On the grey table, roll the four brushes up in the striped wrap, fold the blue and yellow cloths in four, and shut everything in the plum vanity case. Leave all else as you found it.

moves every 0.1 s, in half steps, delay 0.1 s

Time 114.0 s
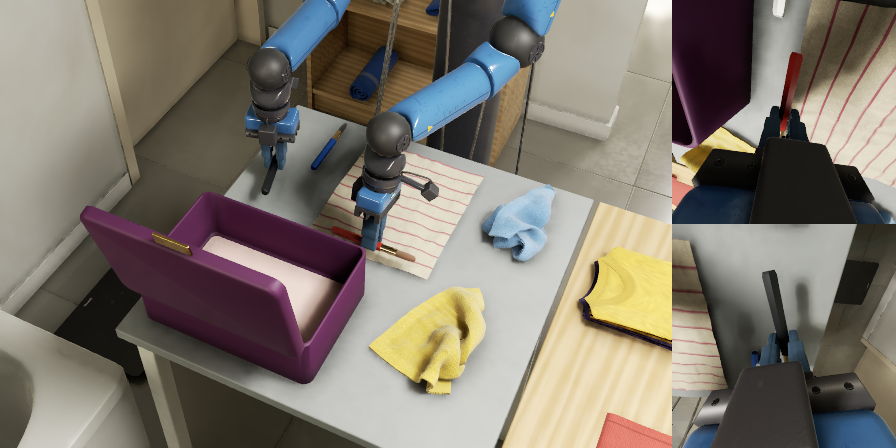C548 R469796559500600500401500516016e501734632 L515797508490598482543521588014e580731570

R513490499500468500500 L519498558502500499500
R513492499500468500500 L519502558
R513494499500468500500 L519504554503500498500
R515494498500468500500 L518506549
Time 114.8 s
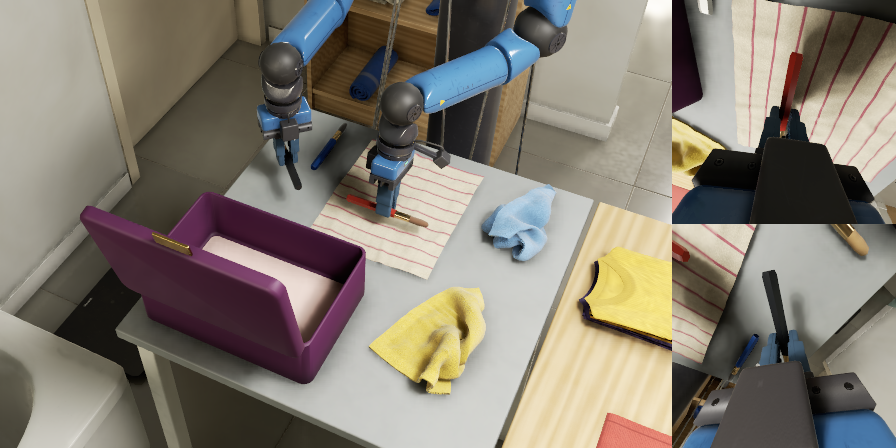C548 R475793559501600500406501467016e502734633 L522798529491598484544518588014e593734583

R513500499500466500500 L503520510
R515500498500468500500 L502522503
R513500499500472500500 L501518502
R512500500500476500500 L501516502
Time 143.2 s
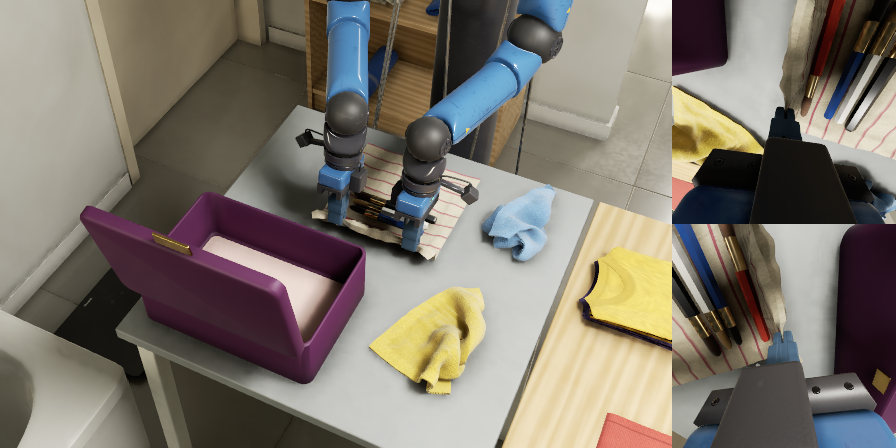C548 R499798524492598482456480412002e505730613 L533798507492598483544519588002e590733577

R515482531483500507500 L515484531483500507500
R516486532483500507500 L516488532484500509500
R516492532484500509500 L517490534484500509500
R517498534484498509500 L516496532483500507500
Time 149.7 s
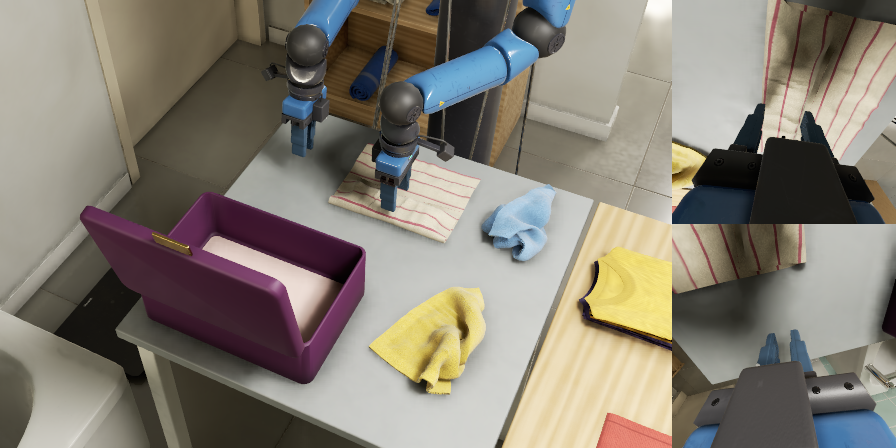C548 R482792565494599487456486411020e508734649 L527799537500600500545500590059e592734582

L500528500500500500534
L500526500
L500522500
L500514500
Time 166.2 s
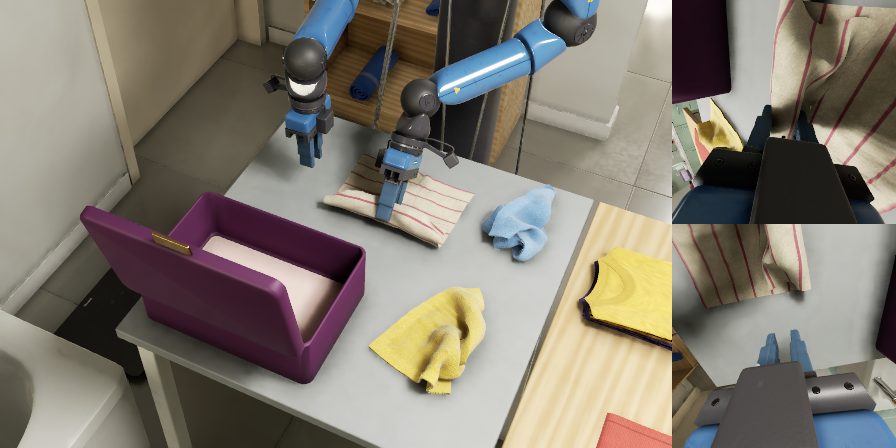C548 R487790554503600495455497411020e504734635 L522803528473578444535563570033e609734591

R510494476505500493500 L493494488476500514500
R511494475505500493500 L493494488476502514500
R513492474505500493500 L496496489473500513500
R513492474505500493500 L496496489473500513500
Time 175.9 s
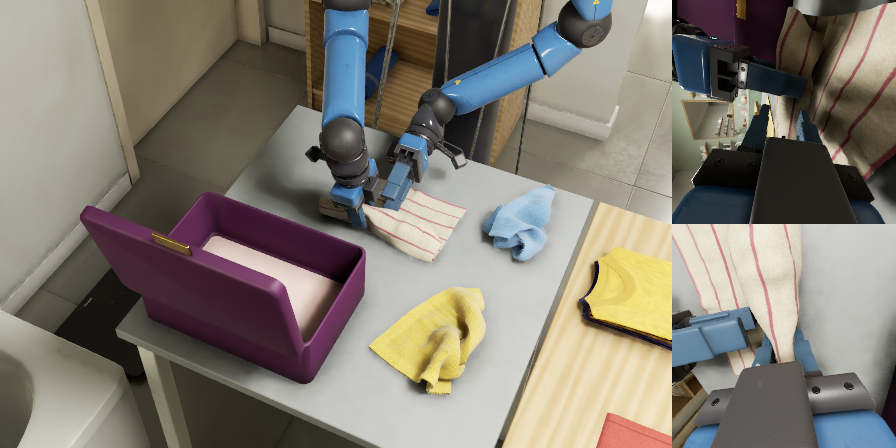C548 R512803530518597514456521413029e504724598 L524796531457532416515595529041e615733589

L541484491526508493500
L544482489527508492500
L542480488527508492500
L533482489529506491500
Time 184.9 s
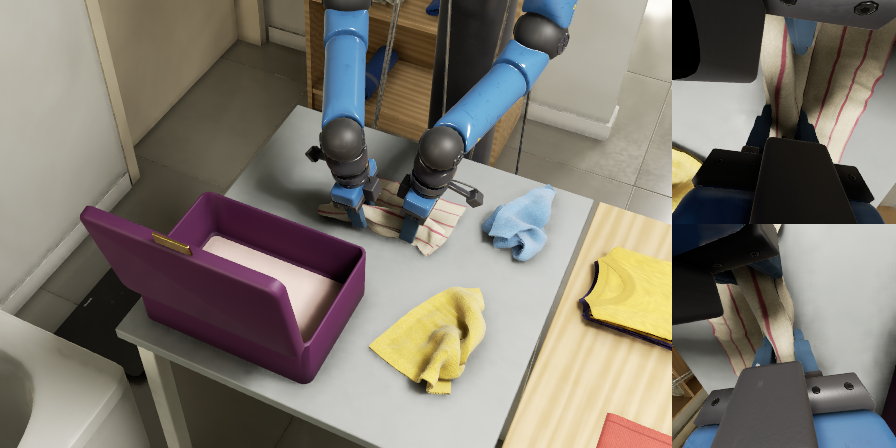C548 R512803530518597514456521413029e504724598 L534806523484598507545500589034e593734580

L497500495
L497500495
L497500495
L497498495
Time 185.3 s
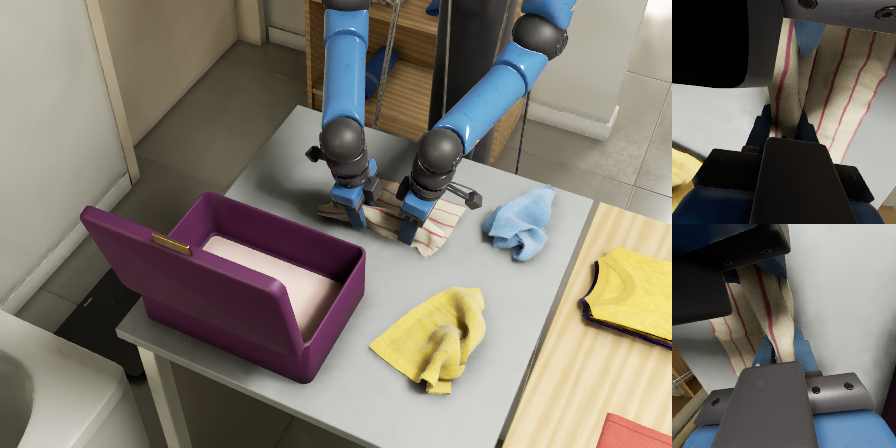C548 R512803530518597514456521413029e504724598 L534806522484598508545500589034e592734579

L497498495
L497500495
L497500495
L497500495
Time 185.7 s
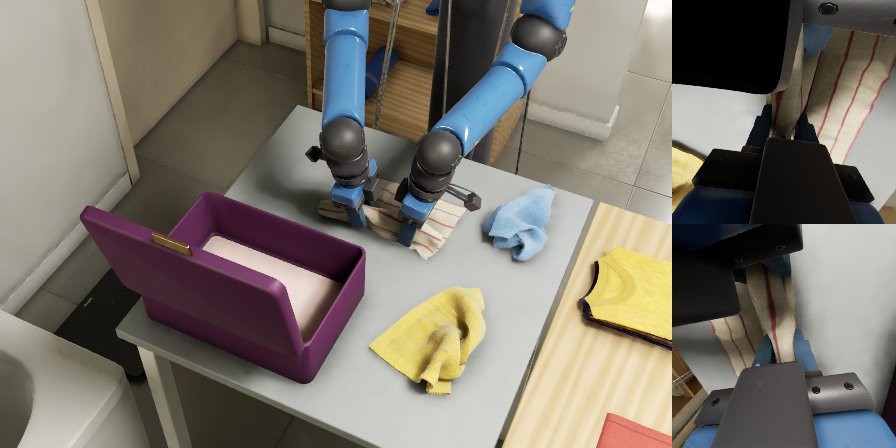C548 R512803530518597514456521413029e504724598 L533806520484598507545500589034e591733578

L497500495
L497498495
L498498497
L498500497
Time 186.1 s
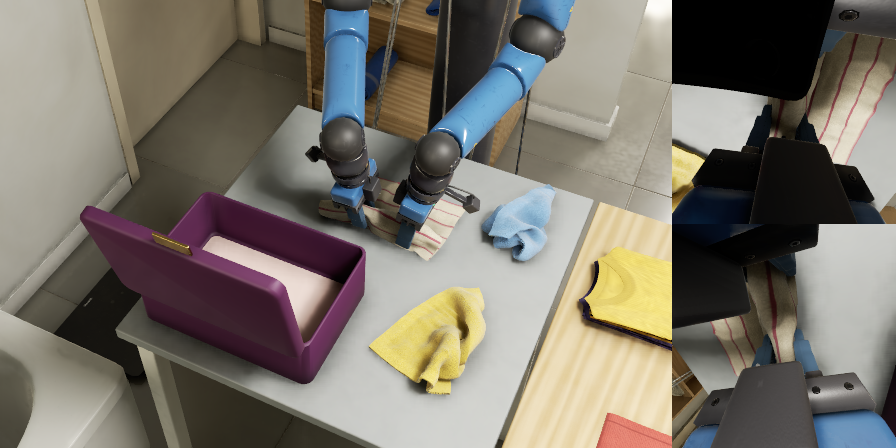C548 R512803530518597514456521413029e504724598 L532806519484598507545500589034e591733576

hold
hold
hold
hold
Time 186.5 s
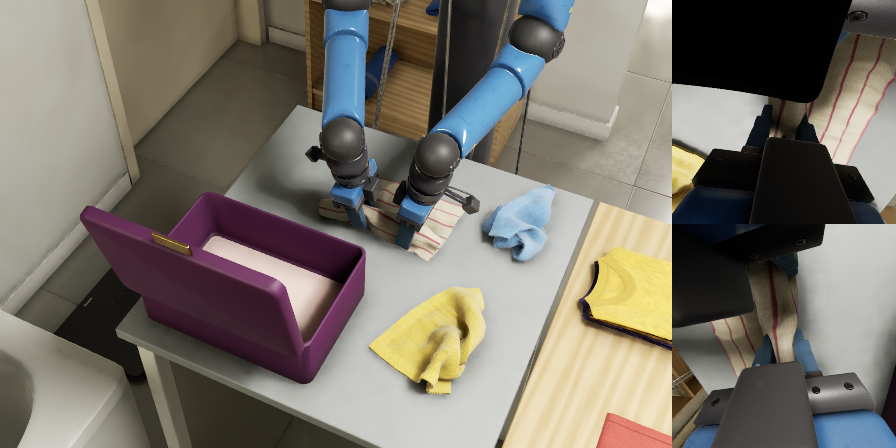C548 R512803529518597514456521413029e504724598 L532806519484598507545500589034e590733576

hold
hold
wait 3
R500500500500500500540
R500500500500500500540
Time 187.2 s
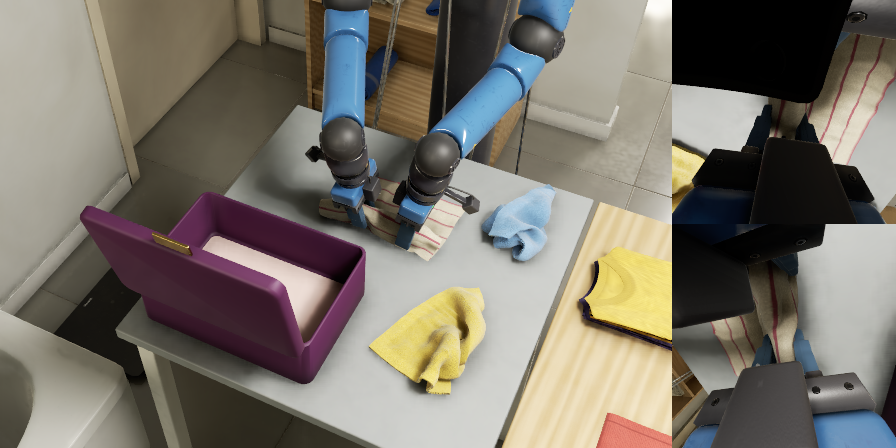C548 R512803530518597514456521413029e504724598 L532806519484598507545500589034e590733576

R500498500500500500540
R500498500500500500540
R500500500500500500540
R500500500500500500540
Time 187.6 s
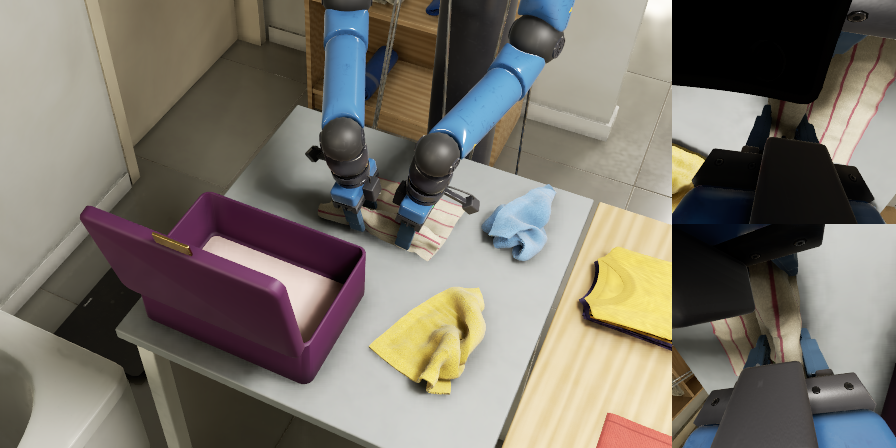C548 R512803529518597514456521413052e504724598 L532806519484598507545500589034e590733576

R500500500500500500527
hold
hold
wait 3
R499498503498500501500
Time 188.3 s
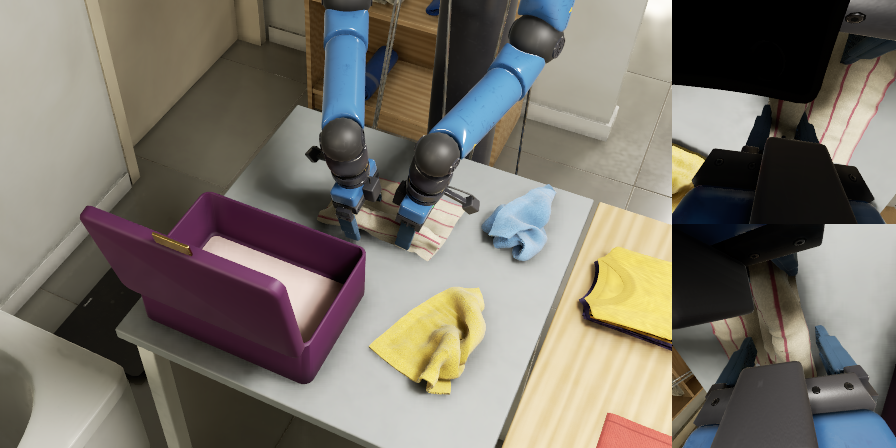C548 R512803529518597514456521413086e504724598 L532806519484598507545500589034e590733576

R499496503496500500500
R497496502491500500500
R492494502485500502500
R490496506481500504500
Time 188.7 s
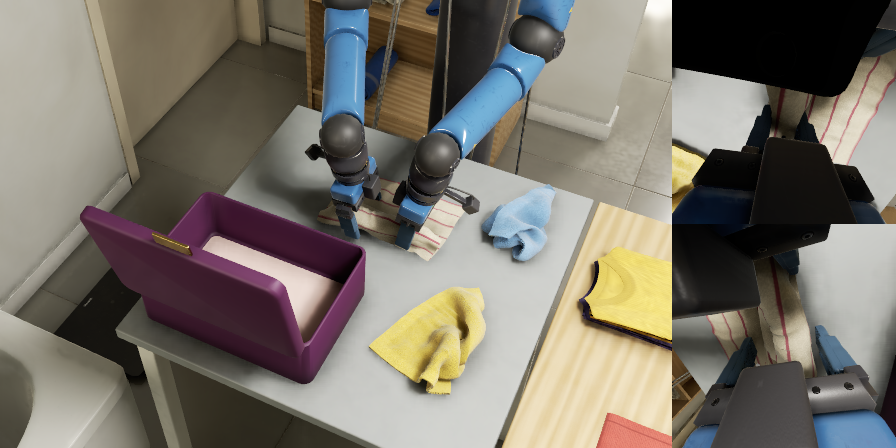C548 R512803530518598510456517412086e504725601 L532806519484598507545500589034e590733576

R490502506481500504500
R491510505483500503500
R495518503487500501500
R497518499491500500500
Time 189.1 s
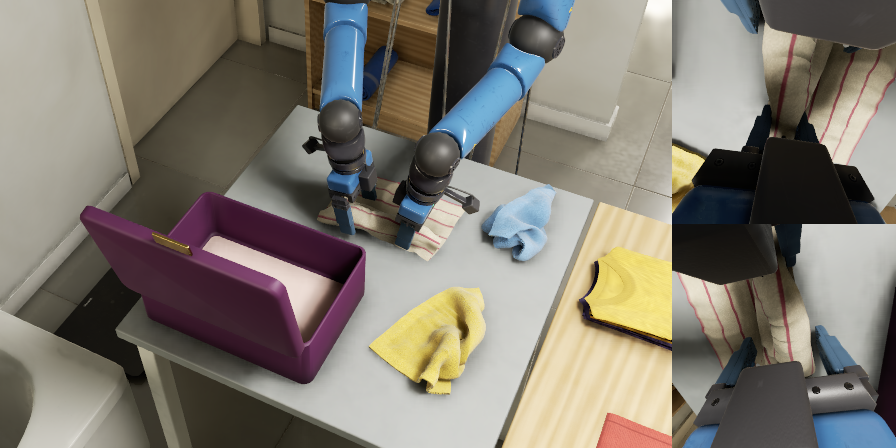C548 R510803531516599497456504410086e504729611 L532806519484598507545500589034e590733576

R500512500
R500506500
hold
hold
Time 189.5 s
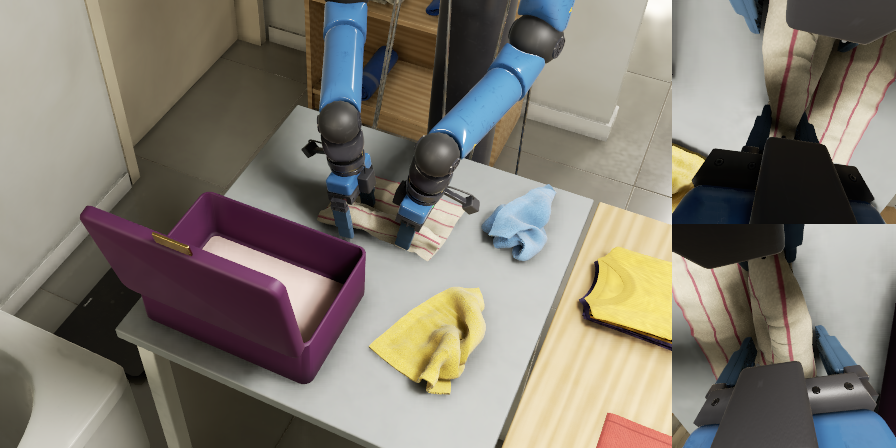C548 R509806531516599493456501410086e504730613 L532806519484598507545500589034e590733576

hold
R501500497498500501497
hold
R499500498
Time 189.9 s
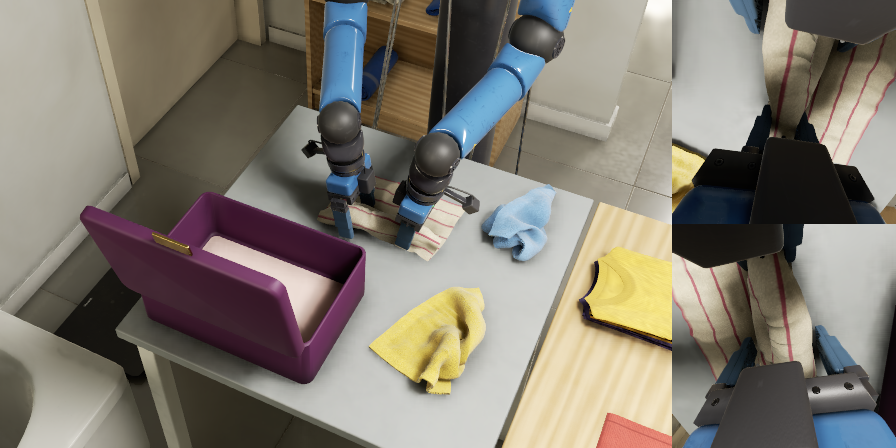C548 R509806531515599492456500410086e504730613 L532806519484598507545500589034e590733576

hold
R500498500500500500497
hold
R500500500500500500497
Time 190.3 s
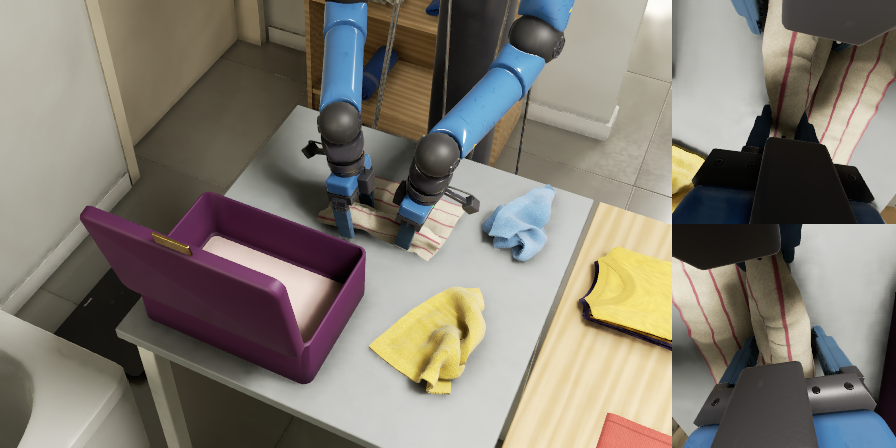C548 R509806530515599492456500410080e504730613 L532806519484598507545500589034e590733576

hold
R500500500500500500497
hold
R500498500500500500497
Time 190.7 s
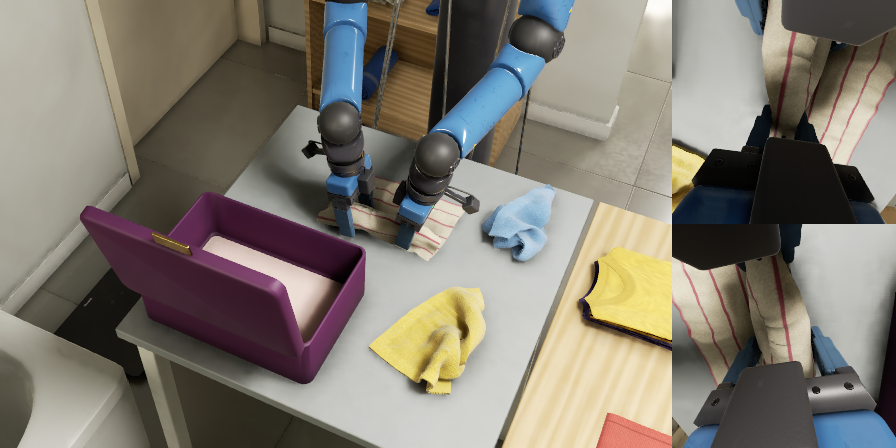C548 R509806530515599492456500410074e504730613 L532806519484598507545500589034e590733576

hold
R500500500500500500497
hold
R500500500500500500497
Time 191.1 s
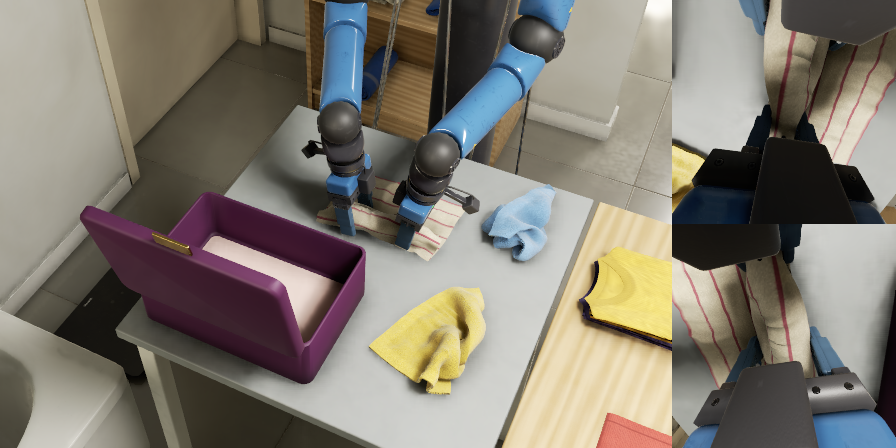C548 R509806530515599492456500410068e504730613 L532806519484598507545500589034e590733576

hold
R500498500500500500497
hold
R500500500500500500497
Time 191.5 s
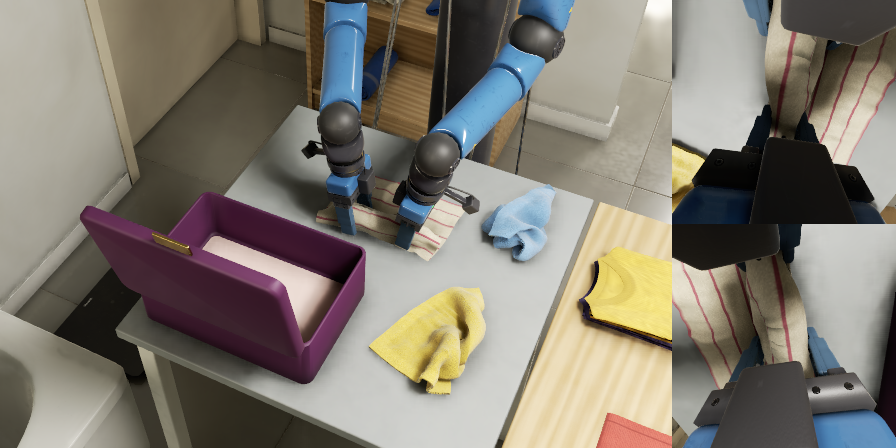C548 R509806530515599492456500410062e504730612 L532806519484598507545500589034e590733576

hold
R500500500500500500497
R501500502500500500515 L500500500500500500523
hold
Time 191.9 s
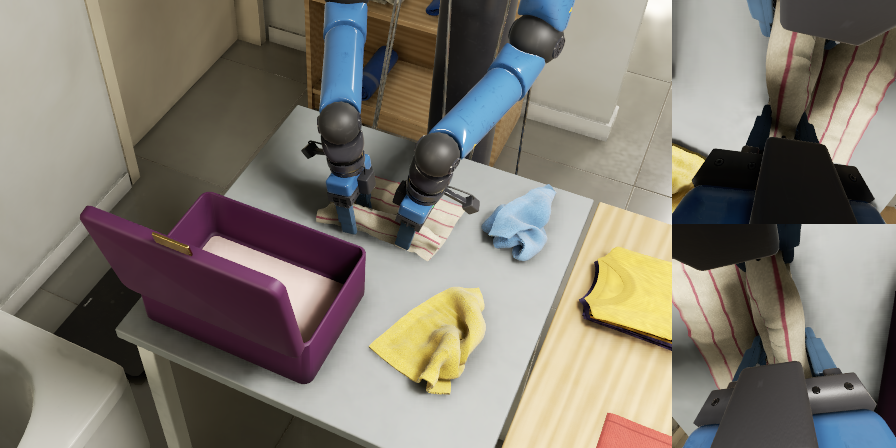C548 R509806530515599492456500410056e504730612 L532806519484598507545500589034e590733576

hold
hold
hold
hold
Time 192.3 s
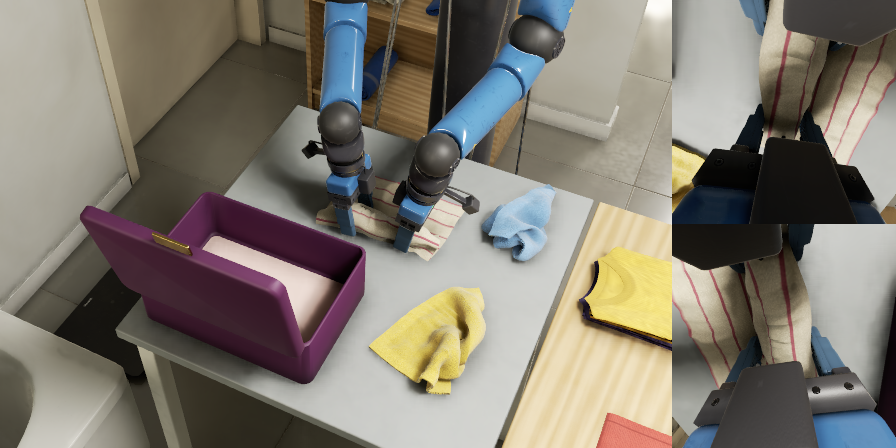C548 R509806530515599492456500410074e504730613 L532806519484598507545500589057e590733576

L500498500
hold
hold
hold
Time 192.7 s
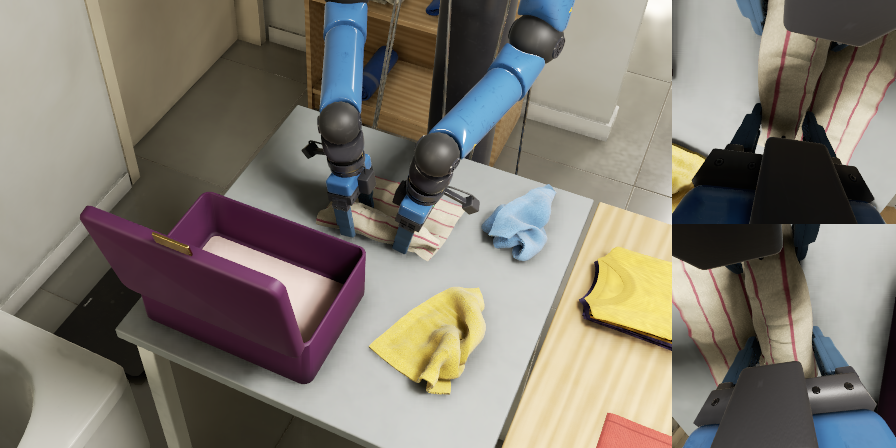C548 R509806530515599492456500410074e504730613 L532806519484598507545500589057e590733576

R498490501 L502490499
R497478502 L504480500
R496462505 L507464501499500498500
R494452510501500502500 L513452502
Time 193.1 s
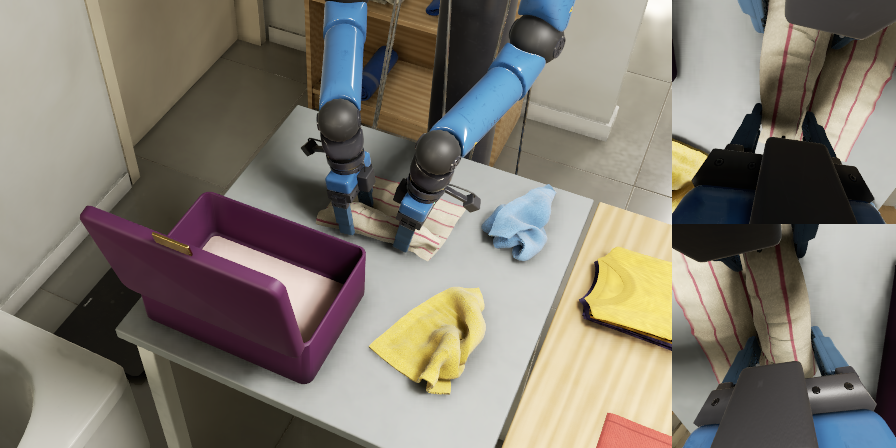C548 R509804531515599492456500410074e504730613 L533804519484598507545500589057e591733576

R499452526502500503500 L519450514500500496500
R506460540503500505500 L526460529499500494500
R512474550504500507500 L531474542496500493500
R516486557505500509500 L535486549496500493500
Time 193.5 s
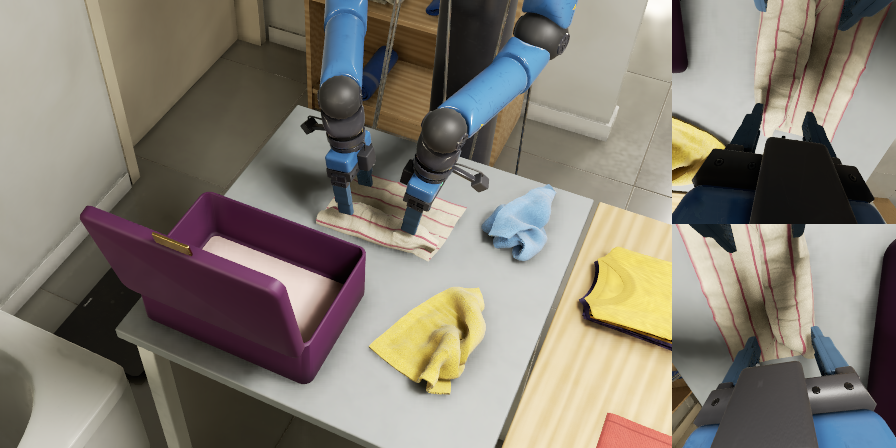C548 R509794536513599493456500410074e504732619 L537794522487599506545500589057e594734581

R520494560505500509500 L535496551498500492500
R520500560504500507500 L534502552497500490500
R519508558504500507500 L532506553495500491500
R520514556504500507500 L530512550496500493500
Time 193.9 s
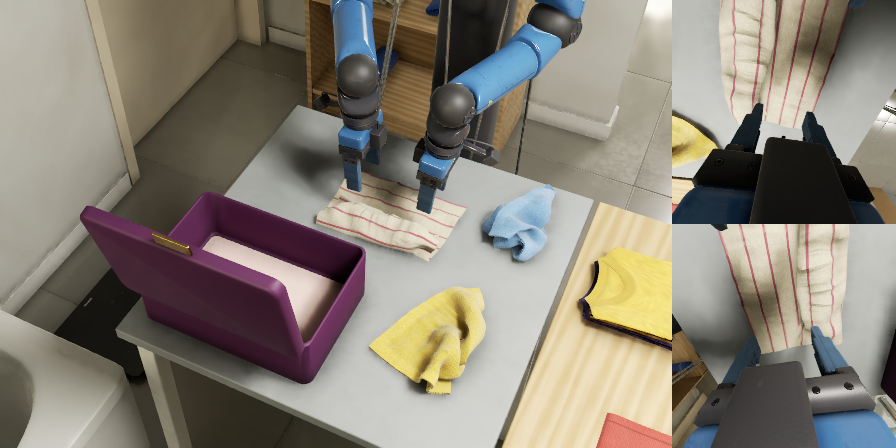C548 R513792549506600496456499410074e505734631 L544792533493600503545500589057e602734590

R514524542504500507500 L523524537496500493500
R511532528504500507500 L516532525499500494500
R506528515 L508528514500500496500
R503518505503500501500 L503520505
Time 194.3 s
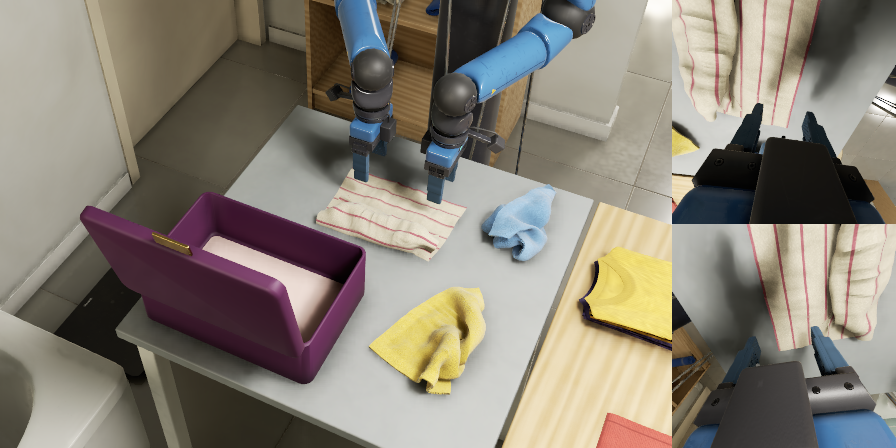C548 R516797559501600499456499410074e505734638 L550797542499600500545500590057e608733596

R503508501 L499510503499500498500
hold
R500500500
hold
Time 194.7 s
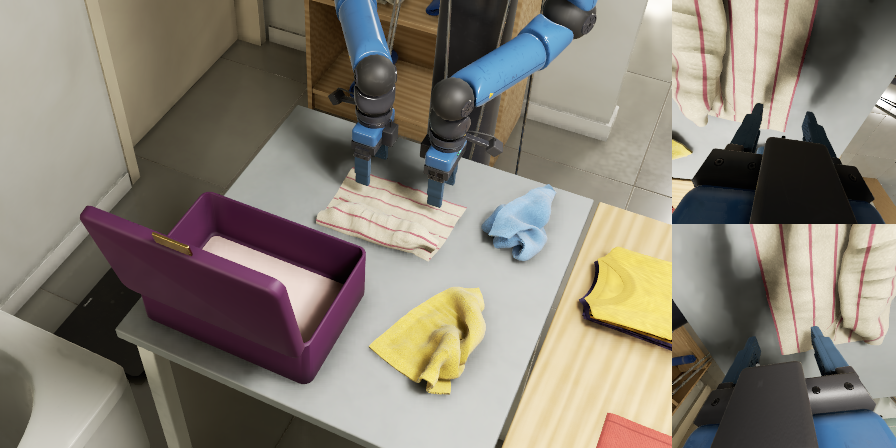C548 R516800559500600500456500410074e505734638 L550800542500600500545500590057e609733596

R500500500500500500493 L502498499500500500493
hold
L500500500
hold
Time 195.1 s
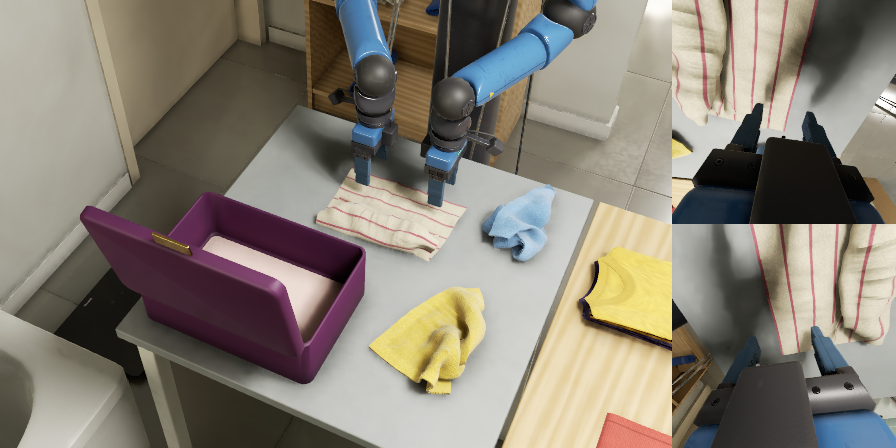C548 R516800559500600500456500410074e505734638 L550800542500600500545500590057e609733596

R500498500500500500493 L500500500500500500493
hold
R500500500500500500493 L500498500500500500493
R500500500
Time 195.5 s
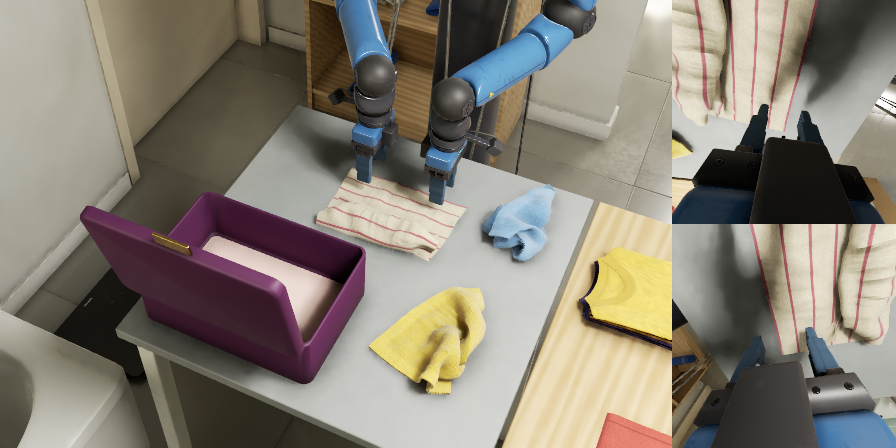C548 R516800559500600500456500410060e505734638 L550800542500600500545500590043e609733596

R500500500500500500493 L500500500500500500496
hold
R500500500500500500493
hold
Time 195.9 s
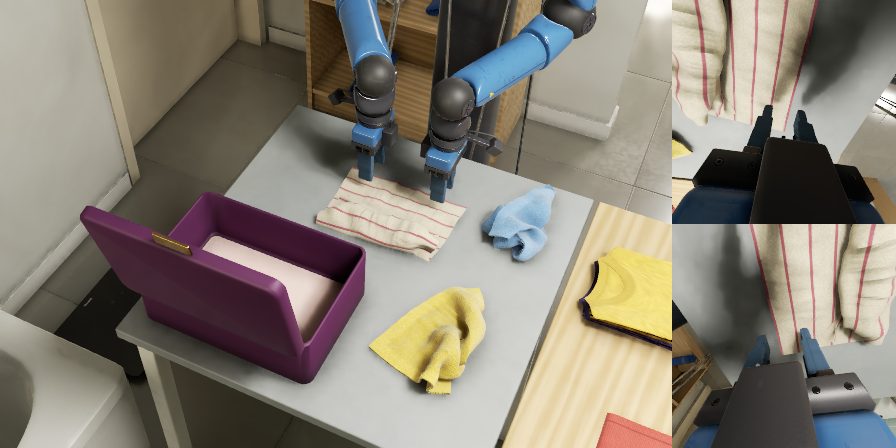C548 R516800559500600500456500410046e505734638 L550800542500600500545500590032e609733596

R500498500500500500493
hold
R500500500
R500504500 L500502500
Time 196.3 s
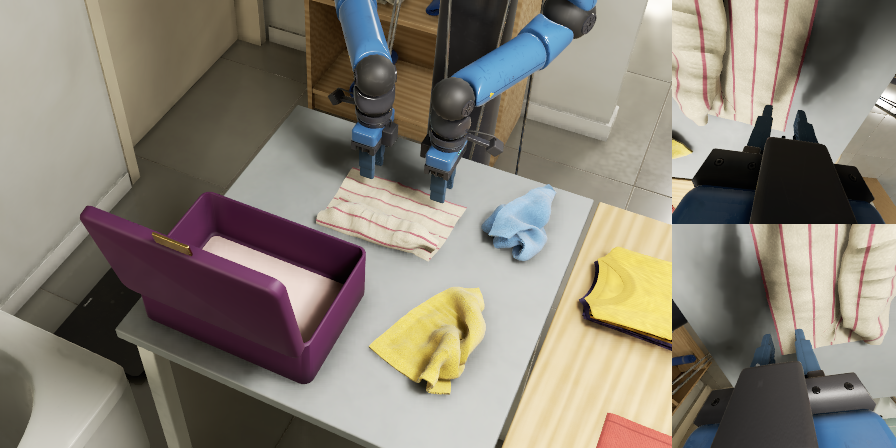C548 R516800559500600500456500410032e505734638 L550800542500600500545500590032e609733596

R500506500 L500506500
R500510500 L500512500
R500516500 L500516500
R500520500 L500520500
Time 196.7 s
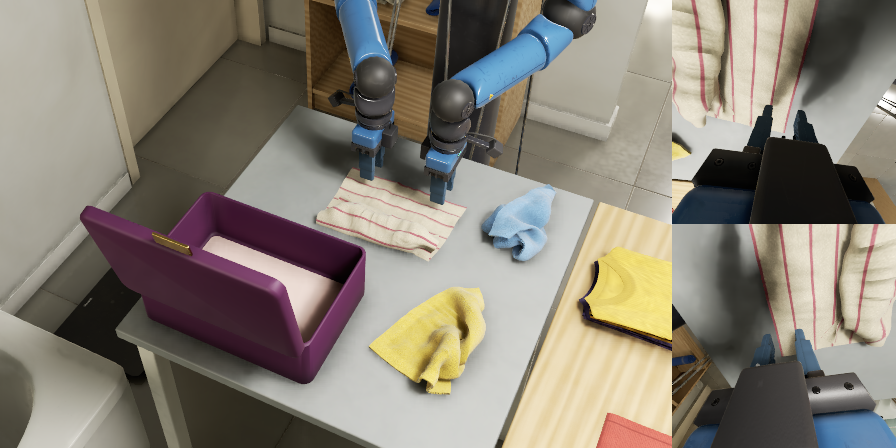C548 R516801559500600500456500410032e505734638 L550801542500600500545500590032e609733596

R500520500 L500520500
R500518500 L500518500
R499516498 L500516500
R500512500 L500510500
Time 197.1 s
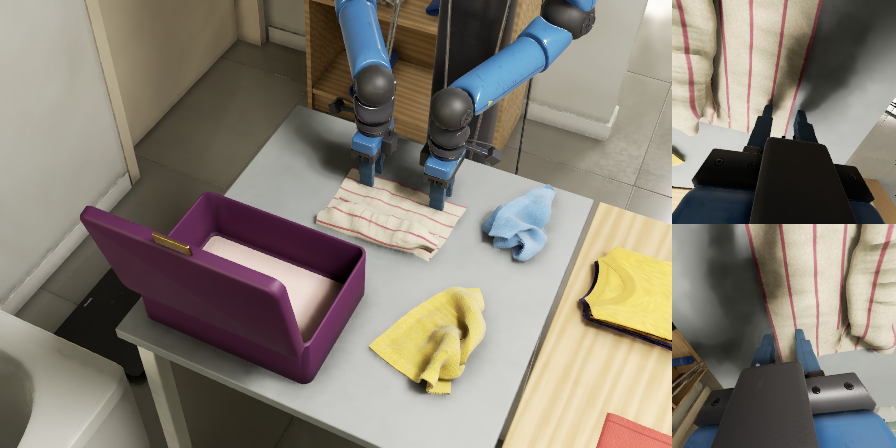C548 R516806559500600500456500410032e505734637 L550806542500600500545500590032e608733595

R500506500 L497506499
hold
L500500500
hold
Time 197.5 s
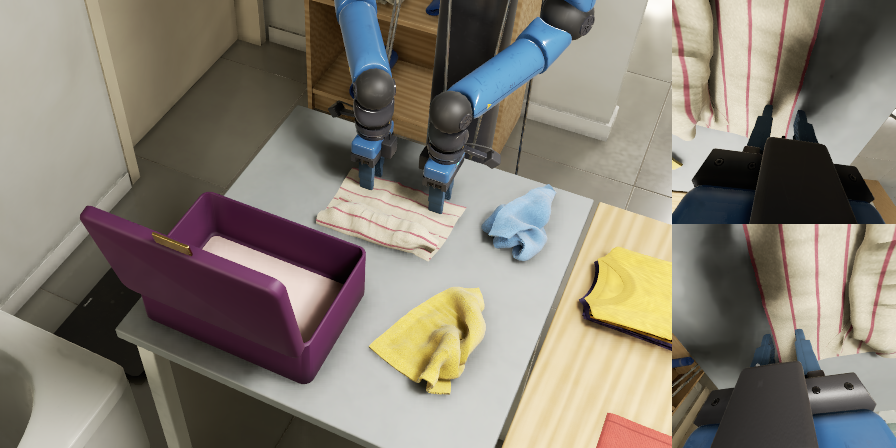C548 R516807559500600500456500410032e506734636 L550807542500600500545500590032e608733595

hold
R500500500500500500493 L500500500500500500493
R500502500
L500502500
hold
R500502500500500500493
R500502500500500500493 L501502502500500500493
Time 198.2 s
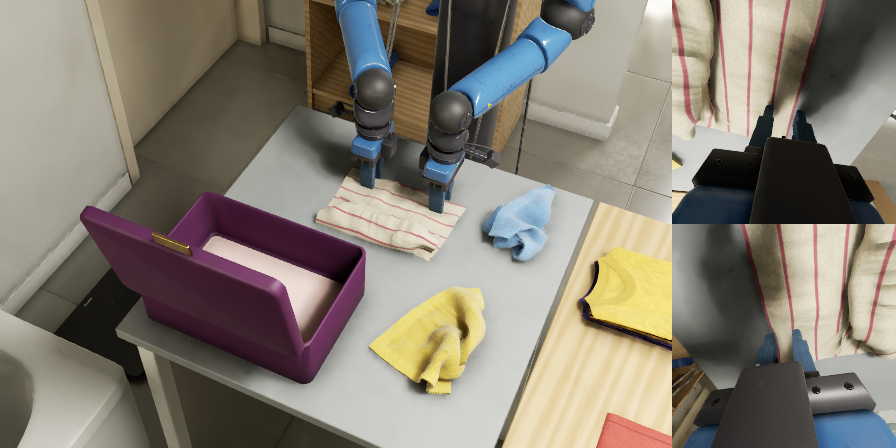C548 R516807559500600500456500410025e506734636 L550807542500600500545500590025e608733595

R499502503500500500493
R499502503500500500493 L501502502502500499493
R501502502502500499495
R501502502502500499496 L503502501500500500496
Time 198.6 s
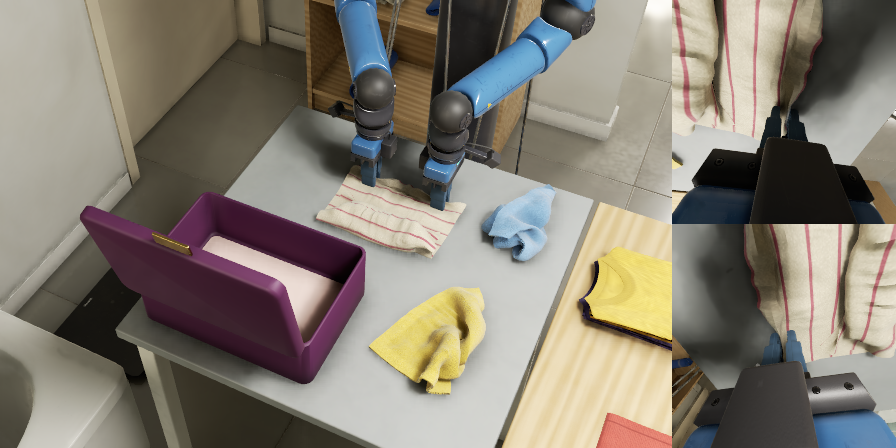C548 R516807559500600499456499410011e505734637 L550807542500600500545500590011e608733595

hold
R500502500500500500497 L500502500500500500497
L500502500
hold
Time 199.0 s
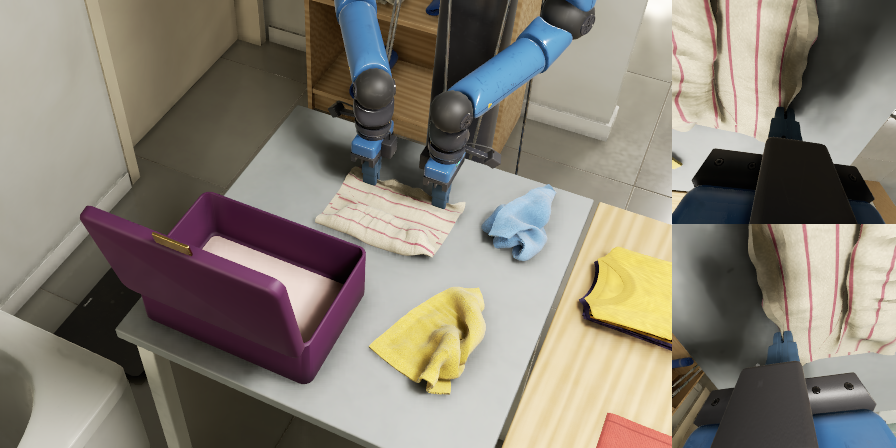C548 R516807559500600500456500410002e505734637 L550807542500600499545501590002e608733595

hold
L500502500502500499497
R500502500500500500504 L500502500502500499504
hold
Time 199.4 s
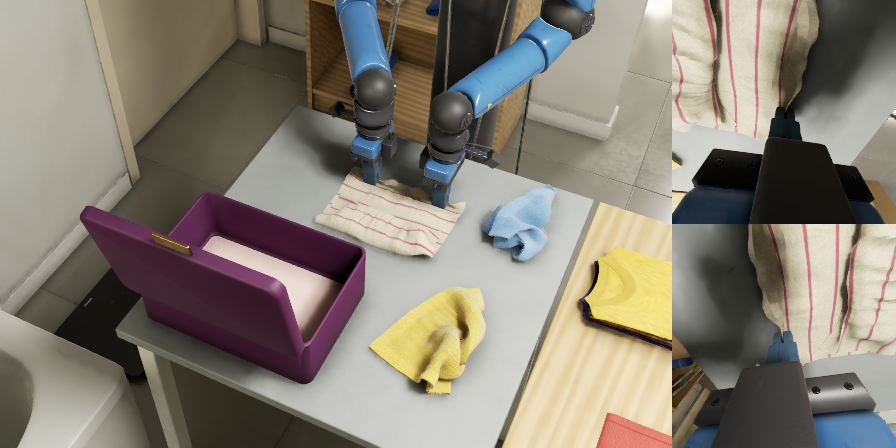C548 R516807559500600500456500410002e505734637 L550807542500600500545500590002e608733595

hold
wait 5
R500500500 L500500500
R500498500 L500496500
R500492500 L499492498
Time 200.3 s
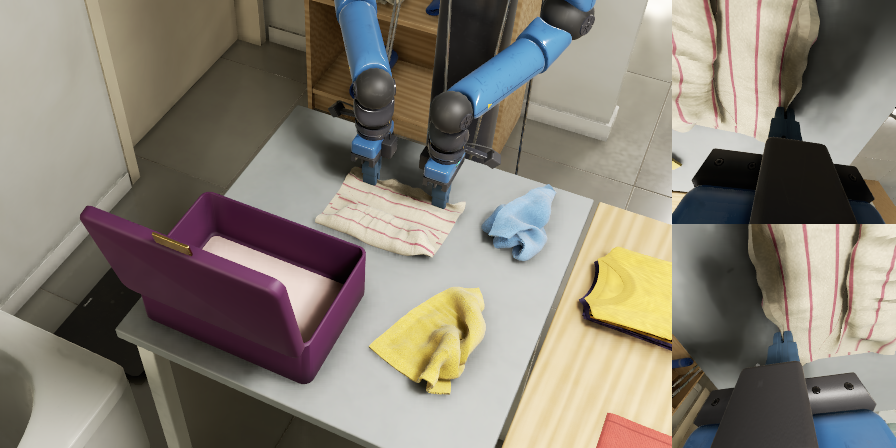C548 R516807559500600500456500410002e505734637 L550807542500600500545500590002e608733595

R500486500 L499486498
R500480500 L499480498
R500476500 L500478500
R499476498 L500476500
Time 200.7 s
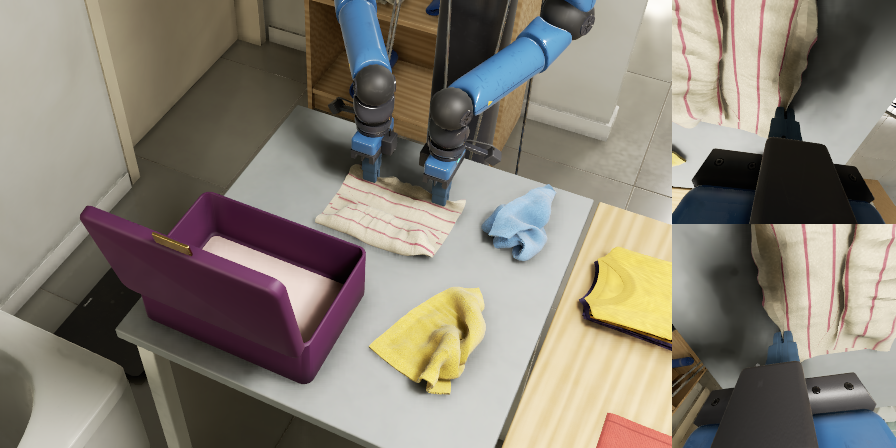C548 R516805559500600500456500410002e505734637 L550804542500600500545500590002e608733595

R498476497 L499476498
R498476497 L498476497
R497476495 L497476495
R497476495 L496476493
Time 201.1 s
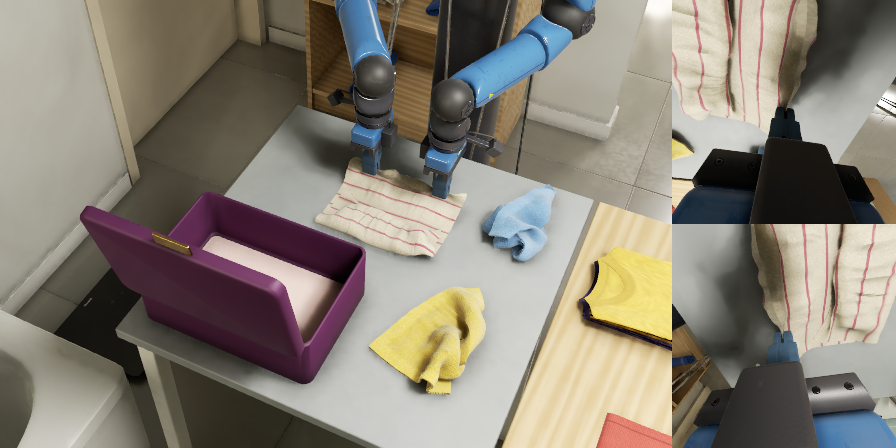C548 R516799558500600500456500410002e505734637 L550799542500600500545500590002e608733595

R497476495 L496476493
R496476493 L496476493
R495478491 L496478493
R495478491 L495478491
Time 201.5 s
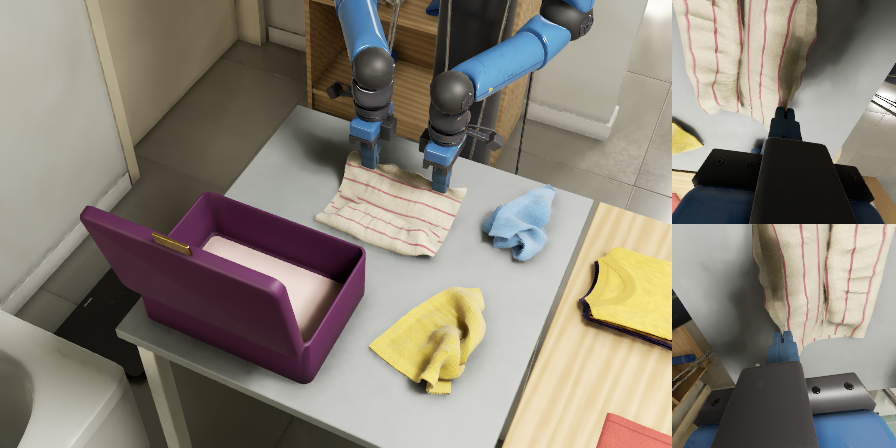C548 R515794557500600500456500410002e505734636 L549794540500600500544500590002e607733595

R495478491 L497478490
R496478489 L496478489
R495478487 L494478490
R493480488 L493480488
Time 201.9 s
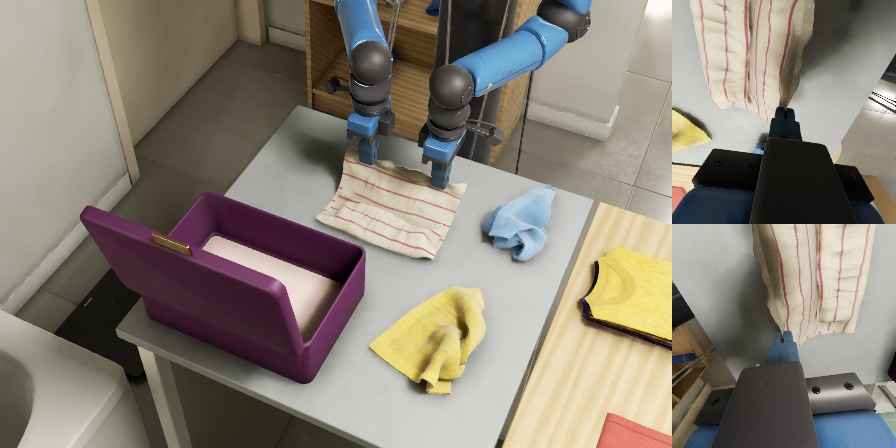C548 R514789555500600500456500410002e506734634 L548789538500600500545500590002e605734593

R493482488 L495482487
R493482488 L495484487
R494484490 L494486490
R496490493 L495488491
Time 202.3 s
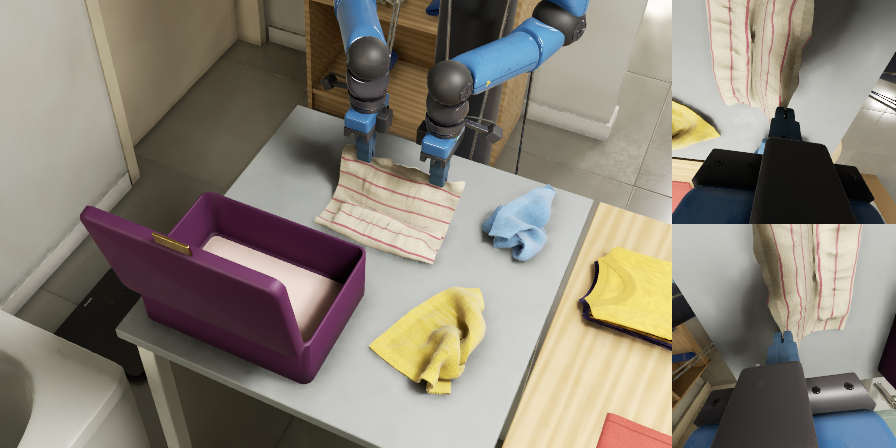C548 R513785552500600500456500410002e506734631 L546785535500600500544500590002e603734591

R500494496
L500496500
L500498500
R500500500
